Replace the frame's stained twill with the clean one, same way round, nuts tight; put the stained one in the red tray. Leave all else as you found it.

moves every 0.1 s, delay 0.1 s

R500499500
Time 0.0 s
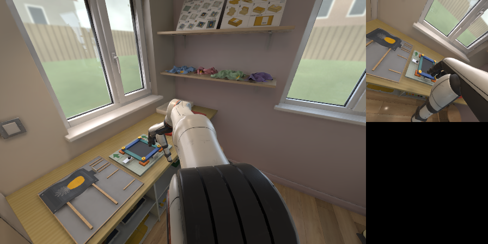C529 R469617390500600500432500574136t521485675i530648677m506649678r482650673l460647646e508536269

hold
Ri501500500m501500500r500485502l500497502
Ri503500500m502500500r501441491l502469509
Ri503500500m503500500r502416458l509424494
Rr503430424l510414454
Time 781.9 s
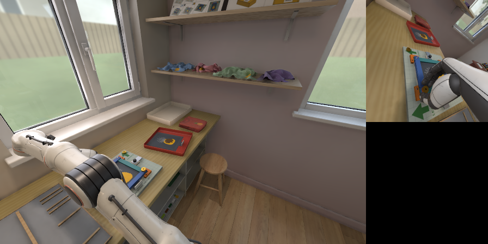C529 R382643377500600500591500541035t522539676i534594678m508596678r486559583l469559575e444572310

Rr500499504l501497507
Rr501498505l500500504
Rt500499501l500501504
R501498500500497500500r500498504
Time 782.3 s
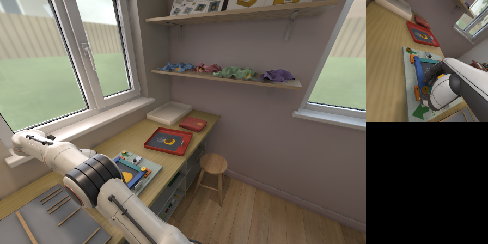C529 R382643377500600500591500541037t521538676i534596678m509596678r486556590l469556582e444572310

R501498500500491500500r500500503
R501497500500480500500l501499501
R501497499500470500500r500501502
R501497499500464501500
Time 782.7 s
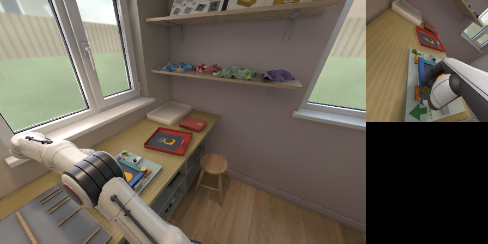C529 R382643377501600500576499565038t522537677i534596678m509596678r486556593l470556584e450563305

R501498499500460501500
R501498499500458501500
R502498499500458501500
R502498500500457502500
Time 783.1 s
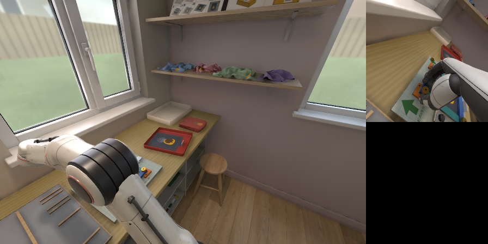C529 R382643377502600499523500597038t522537677i534596678m509596678r486557594l470555585e465549298

R502497500500457502500
R502497500501462502500
R502498500501468502500
R502498500500471502500
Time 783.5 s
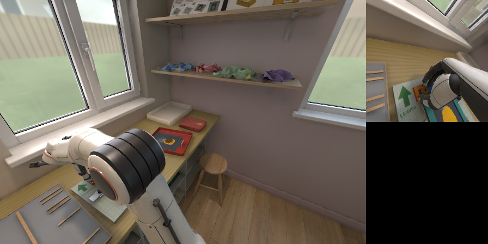C529 R382643376501600500466500594038t522537677i534596678m509596678r486557594l470555585e478542295

R502498501500473501500
R501497501500477501500
R501498501500480502500
R502498501500481502500
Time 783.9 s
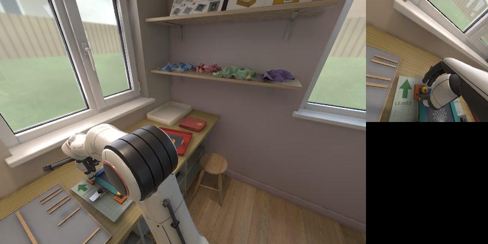C529 R381643376501600501434500575038t522537677i534596678m509596678r486557594l470555585e482541296

R502499501499481501500
R502498501499481500500
R502499501500480501500
R501499501500480501500
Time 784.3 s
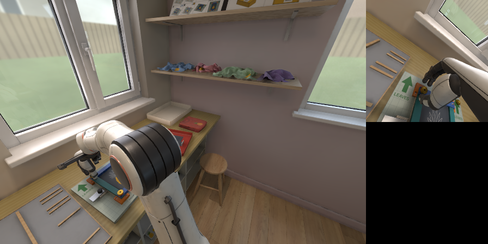C529 R382643376501600501415500553038t522537677i534596678m509596678r486557594l470555585e483542298

R501499501499480501500
R501498500499480501500
R501498500499480501500
R501499500499477500500
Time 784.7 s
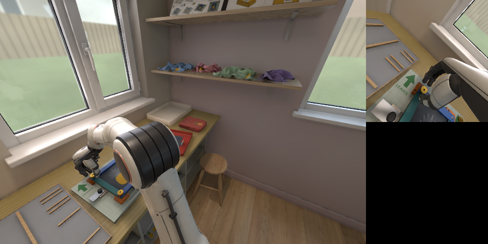C529 R382643376500600501404500529038t522537677i534596678m509596678r486557594l470555585e482543302

R501499501499472500500
R501499501499468501500
R501499500498465501500
R501499500498462500500
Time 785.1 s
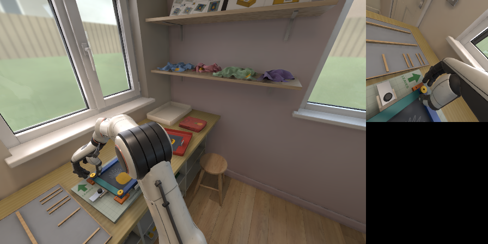C529 R382643377500600501403500478038t522537677i534596678m509596678r486557594l470555585e477549313

R501500500499459500500
R501500500499459500500
R501500500498461499500
R501500500498464498500
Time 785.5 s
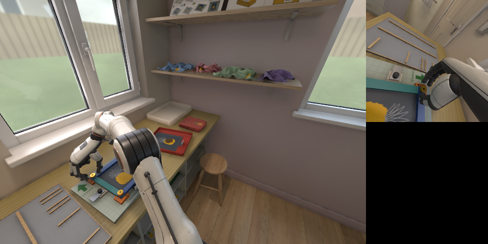C529 R382643376498600501428500431038t522537677i534596678m509596678r486557594l470555585e469559323

R501500500499477499500
R500500500499492499500
R501499499
R501500499499500499500
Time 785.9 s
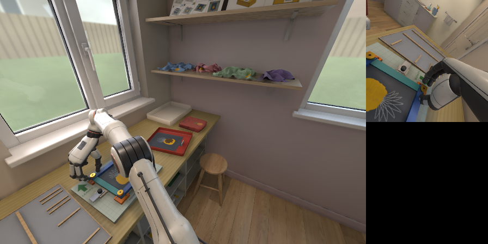C529 R382643377499600500450500413038t522537677i534596678m509596678r486557594l470555584e462571330

hold
Rt500503500i500499501m500497500
R502500498t500509500i500493501m500492500
R503501497t500513500i500488500m500488500
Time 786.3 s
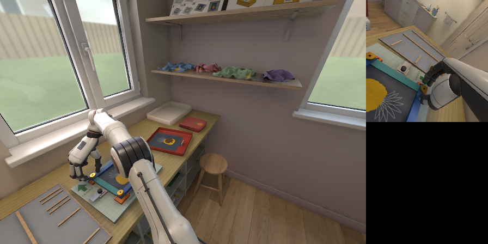C529 R382643376500600500450500413032t522540677i534594679m509593678r486557594l470555585e461571330

Rt500503499i500497499m500499499
Rt501508498i499496499m500497499r500501498l500500499
Rt501513496i499496498m500496498r500500496l501500496
Rt502519494i498491497m499492497r500500496
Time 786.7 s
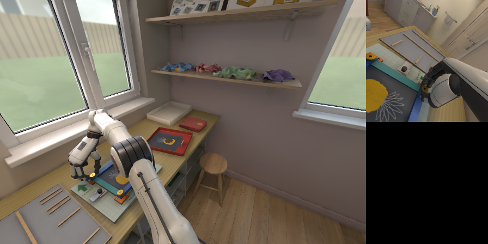C529 R382643376500600500450500413021t521545676i534587678m509588677r486557593l470555584e462571330

R501500498r500500496l501501496
Rt502518495i499492498m500494498r500500496l501501496
Rr499500496
R500499498500501500500r499501496l500501497
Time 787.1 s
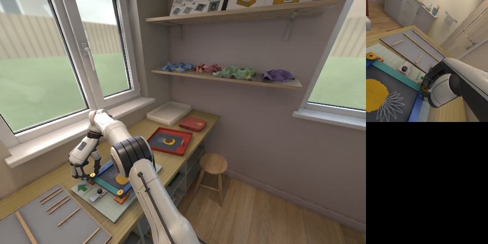C529 R382643376500600500450500413017t521547676i533586677m509585677r487557587l471556578e462570330

R500500498500514500500r500501496l500501497
R500500498500530500500
R501499498500538501500r500501496l500501497
R501499499500541501500
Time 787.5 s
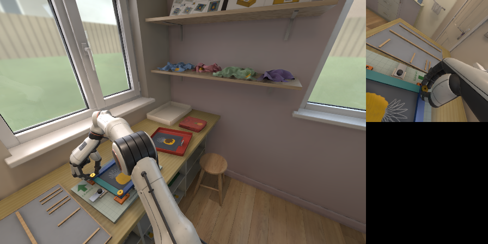C529 R382643376501600500422501437017t520547676i534585677m509585677r486558582l470558575e469560323

R500499499500543502500
R500499499501542502500t504518495r499502499l500501499
R501499498502540501500
R500499499502535501500
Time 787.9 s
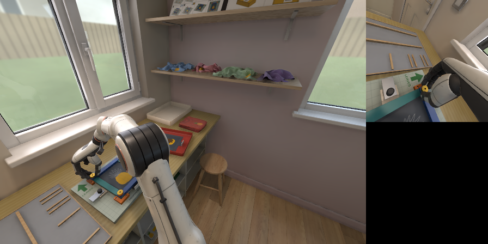C529 R382644376501600499401501487016t520547676i534585677m509585677r486559580l469559573e476550313

R500498499502529501500t505518495r500502499
R500499499501526501500
R500499499501524500500
R500499499501523500500
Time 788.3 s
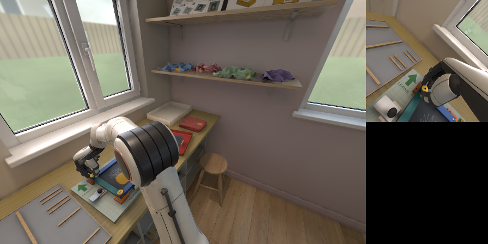C529 R382644376500600499406501535016t521547676i534585678m509585677r486561580l469559572e483543301

R500499499502521500500
R500499499502520500500
R499499499501519500500
R499499499501519500500
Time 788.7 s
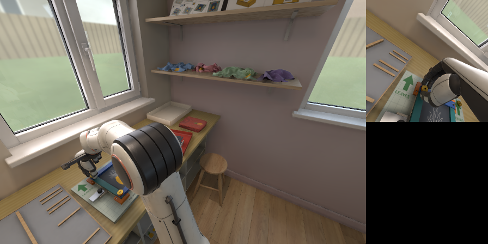C529 R382644376500600500419500559016t521547676i534585678m509585677r486561579l469559572e484541298

R500499499501519500500
R499499499501520500500
R499499499500521500500
R499499500500521500500
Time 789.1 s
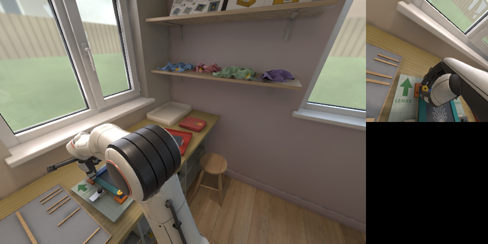C529 R382644376500600500440500580016t520548676i534585678m509585677r486561579l469559572e483541295

R499499500501521499500
R500499500501526499500
R500499500501534499500
R500499500501541499500
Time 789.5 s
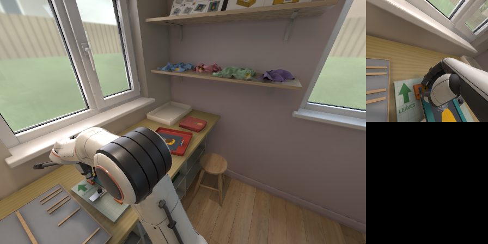C529 R382644376500600500481500598016t520548676i534585678m509586677r486561579l469559572e477543295

R500499500501544499500
R500499500500545499500
R500499501500545499500
R500499501500544499500
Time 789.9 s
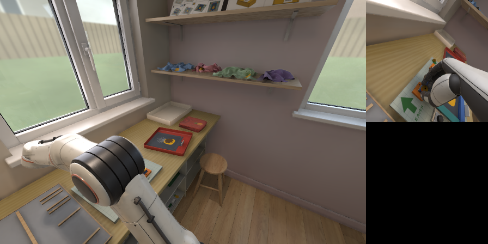C529 R382643376499600500546500589016t520548676i534586678m509586677r486561579l469559572e461552299

R501499500500541499500
R501499500500538499500
R502499500499535499500
R502500500499524499500t506516494i498492497m499492496
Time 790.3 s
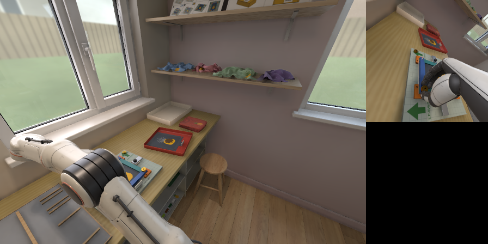C529 R382643376500600501584500554016t520549676i534586678m509586678r486561579l469559572e450563305

hold
hold
hold
R501499500500505500500
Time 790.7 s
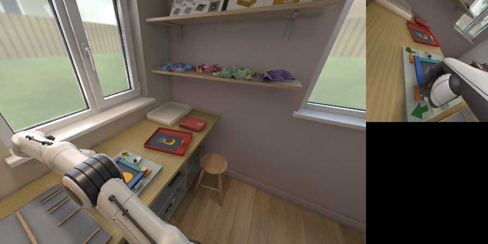C529 R382644376501600500591499542016t521548676i534585677m509585677r486561579l469559572e445571309

R501498500500509500500t505519494i498491497m500492497
R502499501500509500500t505520494
R502499500500509500500i498490497
R502499500500509500500m499491496
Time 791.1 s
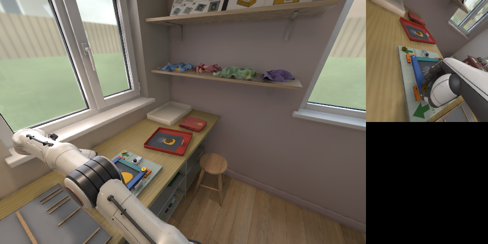C529 R382644376501600500595499531016t521549676i534585677m509586677r486561579l469559572e443575311

R502499500500509500500
hold
R502499500500502500500
hold
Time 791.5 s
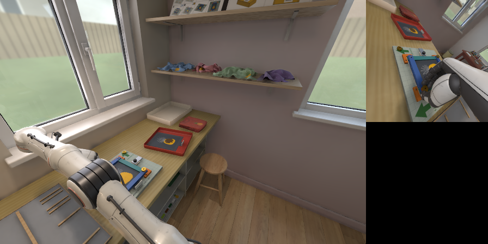C529 R382644376501600500598499522016t521549676i534585678m509586677r486561579l469559572e441579313

hold
Rt503510497i499495498m500495498
Rt500501500i500501500m500499500
Rt500499500m500501500
Rt500499500i500502500m500502500
R501499500t501499500i500502500m500502500
Rt501498500i500503500m500503500
Rt501494500i500504500m500505500r500498505l501498503
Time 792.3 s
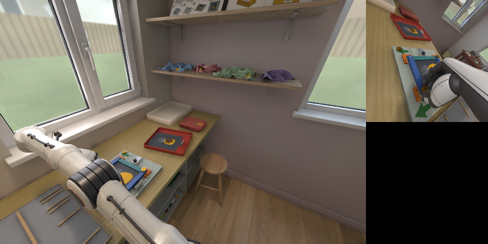C529 R382643376501600500598499521021t520546676i534588678m509588677r486561579l469559572e441580314

Ri500504500m500504500l501496505
Rr500496506l501497507
Rr500498507l500499504
Rr500499506l501500503
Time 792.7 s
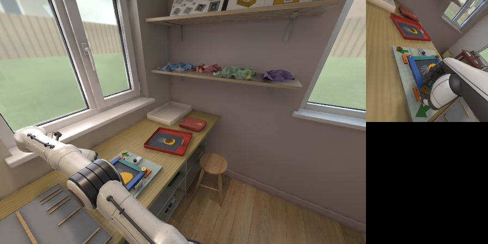C529 R382643376501600500598499521031t521540676i534592678m509593677r486558585l469556577e441580314

Rr500500506l501500502
R502498499r500500503l501500502
Rr500500503l500500503
R502498500500494500500
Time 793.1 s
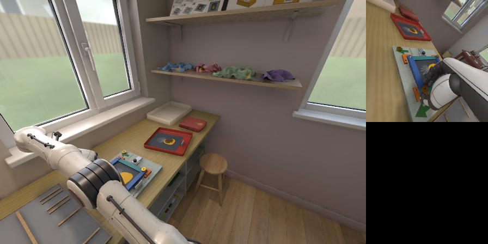C529 R382643376501600500598499521031t521540676i534592678m509593677r486557592l470556581e441579313

R501498500499483500500l500500503
R501498500500476501500
R501498500500474501500
R501498499500471501500
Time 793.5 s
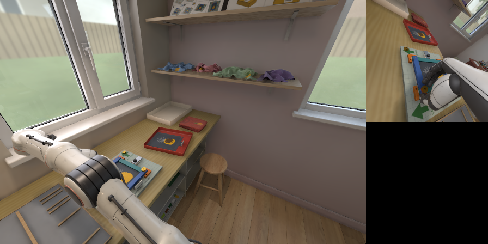C529 R382643376501600500591499542031t521540676i534592678m509593677r486557594l469556585e445571310

R501498499500465501500
R501498499501461501500
R501498499501459501500
R501498499500457501500
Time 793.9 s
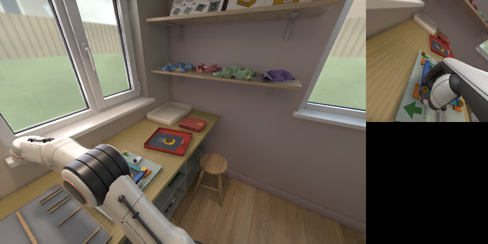C529 R382643376501600499552500585031t521540676i534592678m509593677r486557594l469556585e460553300

R502498499500456501500
R502498500500454502500
R502497499501456502500
R502497500501464502500
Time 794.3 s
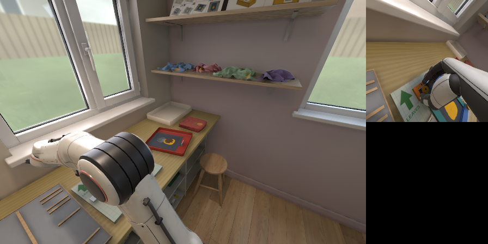C529 R382643376502600499487501599031t521540676i534592678m509593677r486557594l469556585e476543295

R502498500500472502500
R502499500500476501500
R502498500500476501500
R502498501500477501500
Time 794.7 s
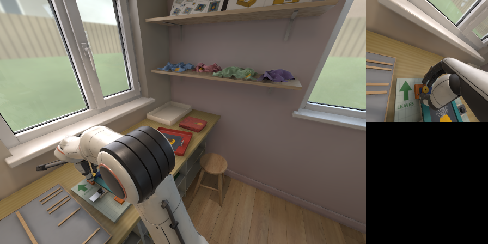C529 R382643376501600500450501587031t521540676i534592678m509593677r486557594l469556585e481541294

R502498502500480502500
R502498501500481501500
R502498501500482501500
R502499501499482501500
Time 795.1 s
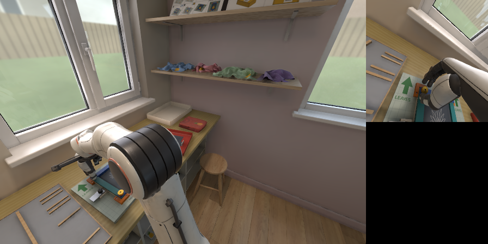C529 R382643376501600501425500566031t521540676i534592678m509593677r486557594l469556585e484541296

R502499501499481501500
R501499501499479501500
R501499500499478500500
R501500500499477500500
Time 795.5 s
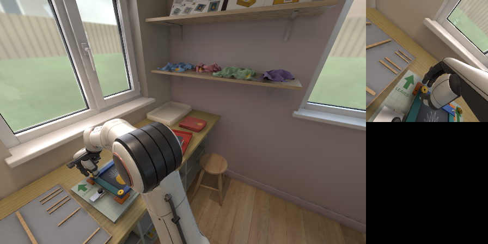C529 R382643376501600501407500538031t521540676i534592678m509593677r486557594l469556585e483542301

R501499500499477501500
R501499500499474501500
R501499500499468501500
R501499500499464500500
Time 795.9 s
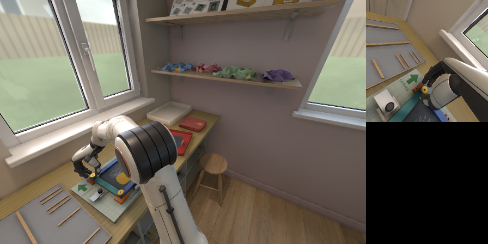C529 R382643376500600501400500506031t521540676i534592678m509593677r486557594l469556585e481545306

R501499500499472500500
R501499500498488500500
hold
R501500500499500500500
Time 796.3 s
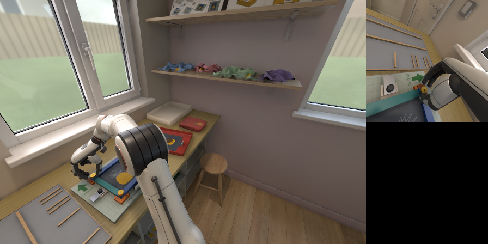C529 R382643376500600501405500468031t521540676i534592678m509593677r486557594l469556585e476551314

hold
Rt500499501i500501501
R502500500t500505501i500495501m500495501
R504502500t500511500i500489500m500489500
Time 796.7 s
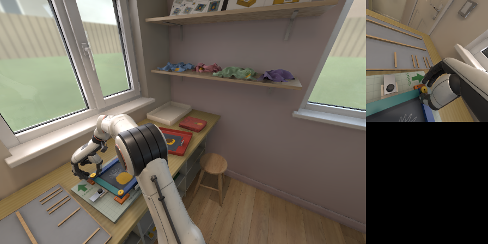C529 R382643376500600500405500468032t521540677i534593678m509593677r486557594l469556585e475551315

R504502500t500505499i500495499m500497500
Rt501510497i499495498m500497498r500500498l501500498
Rt502519494i498490497m500493496r500500496l501500496
Rt503529490i497485495m499487494r500500496
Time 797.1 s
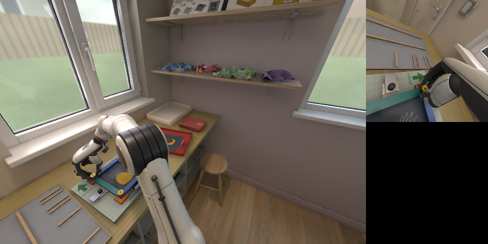C529 R383644376500600500405500468018t521547676i534587678m509587677r486557593l470556584e476551315

Rt502520494i498489497m500491497r500500496l501501496
Rt502521493i498488496r500500496l501501496
R501500499500507500500r500500496
R501500499500518500500r500501496l500501497
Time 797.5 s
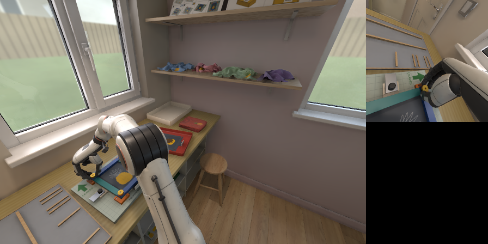C529 R383644376500600500405500468016t521549676i534586678m509585677r486557588l470556579e476551315

R501500499500524500500t503524492i497487496m499489496r499501496l500501497
R501500500501526501500t505527490i497486495m499488494r499501496l500501497
R501499500501527501500r499501496l500501497
R501499499501526500500t508527490i498487495m499487494l500501497
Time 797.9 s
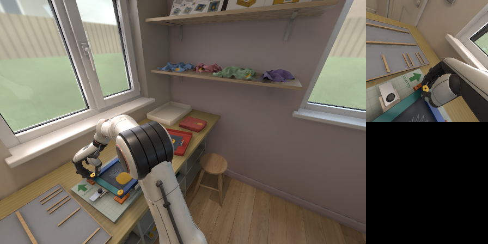C529 R383644376500600500400500500015t518549676i534584678m509586677r486557583l470558575e480546308

R501499499501526499500t509526491r500502498l500501498
R501499499501524500500
R501499499501519500500
R501499499501511500500t510526491r499502499
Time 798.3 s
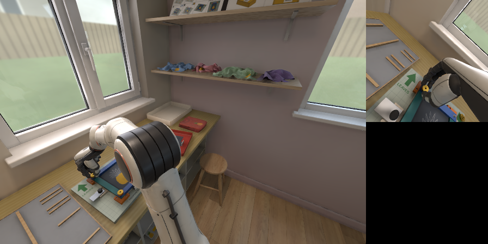C529 R383644376500600499409500541014t517550675i535584677m508586677r486559580l469559572e484542300

hold
hold
Rt509522492i497489496m500489495
Rt504509497i498495498m500495498
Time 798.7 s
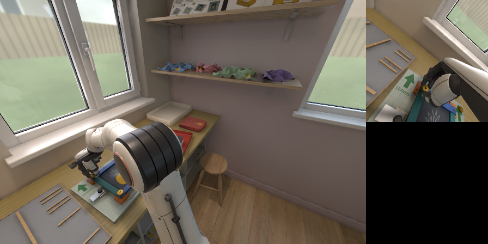C529 R383644376500600500411500546013t517550675i535584677m508586677r485560579l469559572e484542299

Rt500499500i500501500m500501500r500499500
Rt500499500i500501500m500501500
Rt500499500i500502500m500502500
Rt501498500i500502500m500502500r500501500
Rt501495500i500505500m500504500r500500501l500500501
